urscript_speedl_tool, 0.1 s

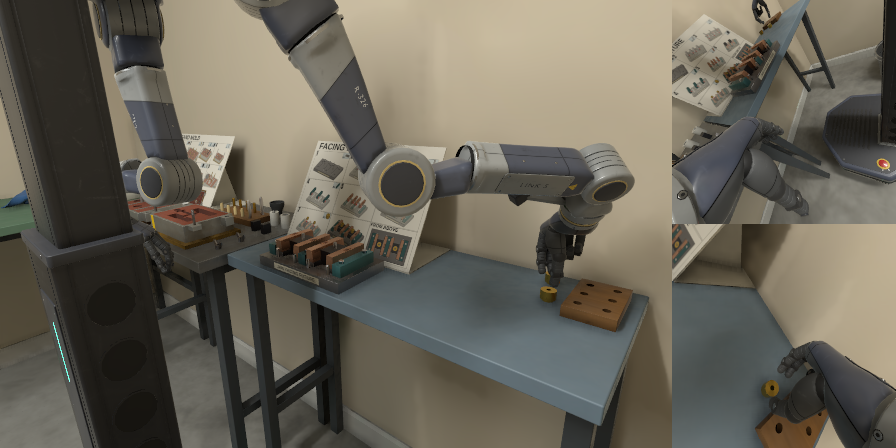R 386 327 692, 0 100 0, 23 0 97, 37, tips 15 21 125, 23 73 126, 6 73 125, -10 40 66, -22 39 60. L -479 366 887, 0 100 0, -100 0 -1, 96, tips 15 12 123, 21 -106 124, 4 -106 125, -13 -107 122, -28 -104 102. Base. Camera 1203, -1 30 96, 100 4 0

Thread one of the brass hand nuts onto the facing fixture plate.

speedl(in_tool([0.010, -0.002, 0.060, 0.00, 0.00, 0.00]), a=5) # right
rq_move(157) # right
set_thumb([0.000, 0.000, 0.000]) # right
set_index([0.000, 0.000, 0.000]) # right
set_middle([0.000, 0.000, 0.000]) # right
set_ring([0.000, 0.000, 0.000]) # right
set_little([0.000, 0.000, 0.000]) # right
speedl(in_tool([0.000, 0.000, 0.000, 0.00, 0.00, 0.00]), a=5) # left
rq_move(0) # left
set_thumb([0.000, 0.000, 0.000]) # left
set_index([0.000, 0.000, 0.000]) # left
set_middle([0.000, 0.000, 0.000]) # left
set_ring([0.000, 0.000, 0.000]) # left
set_little([0.000, 0.000, 0.000]) # left
set_base([0.000, 0.000, 0.00])
